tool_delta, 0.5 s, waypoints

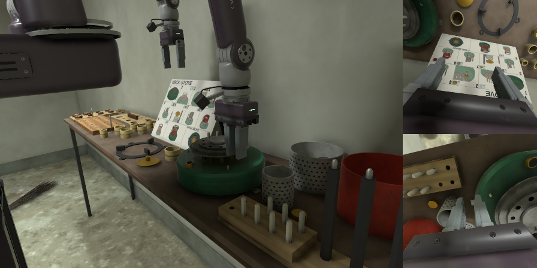R 71 216 572, -1 100 1, -61 -1 79, 22. L -106 14 1005, 1 100 -1, -60 1 80, 94. Base. Camera 352, -2 28 96, 100 6 0

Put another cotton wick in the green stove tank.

R560420525501500500502 L500499500500500500500 B500500500
